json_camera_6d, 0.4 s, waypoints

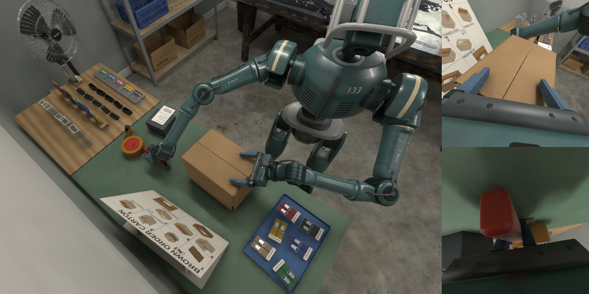R -358 30 1111, -55 3 84, -59 70 -41, 22. L 65 76 822, -83 -5 55, 36 -80 48, 105. Base. Camera 1830, -3 -52 -85
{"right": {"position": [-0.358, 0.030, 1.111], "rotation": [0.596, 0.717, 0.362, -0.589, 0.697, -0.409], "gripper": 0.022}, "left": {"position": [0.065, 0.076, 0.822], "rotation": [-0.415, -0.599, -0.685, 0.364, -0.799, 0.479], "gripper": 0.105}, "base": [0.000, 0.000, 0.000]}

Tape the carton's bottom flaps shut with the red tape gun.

{"right": {"position": [-0.360, 0.014, 1.063], "rotation": [0.568, 0.757, 0.324, -0.609, 0.651, -0.454], "gripper": 0.002}, "left": {"position": [0.065, 0.082, 0.829], "rotation": [-0.438, -0.598, -0.671, 0.363, -0.801, 0.476], "gripper": 0.105}, "base": [0.000, 0.000, 0.000]}
